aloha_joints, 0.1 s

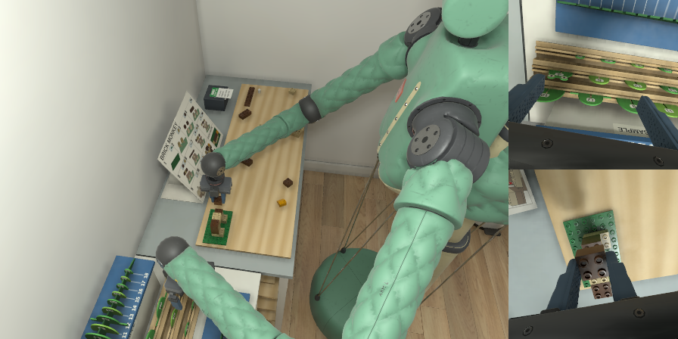R joints 37 12 -59 88 37 -98 -38, 704 88 905, 0 0 -100, -99 -10 0, 31. L joints 31 65 -44 106 67 -86 32, 671 496 1028, 0 0 -100, 0 100 0, 110. Torso joints 945. Base. Camera 358 891 2112, 16 -62 -77, -97 -23 -1
[0.542, 1.142, -0.775, 1.844, 1.163, -1.493, 0.554, 1.00, 0.646, 0.210, -1.035, 1.542, 0.648, -1.709, -0.671, 0.28, 0.945, 0.000, 0.000, 0.000]

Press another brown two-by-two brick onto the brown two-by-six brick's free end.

[0.542, 1.142, -0.775, 1.846, 1.162, -1.495, 0.556, 1.00, 0.642, 0.189, -1.046, 1.503, 0.633, -1.677, -0.674, 0.00, 0.945, 0.000, 0.000, 0.000]
